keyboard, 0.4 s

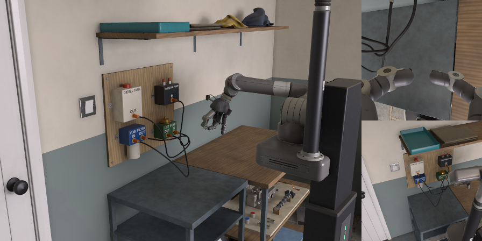R 130 551 1877, -52 86 -4, 53 35 77, 23, tips 0 -24 158, 30 123 158, 0 22 160, -30 125 157. Camera 1600, 0 26 97, 100 1 0

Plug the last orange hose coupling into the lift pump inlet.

> d34 r9 s13 i2 l1
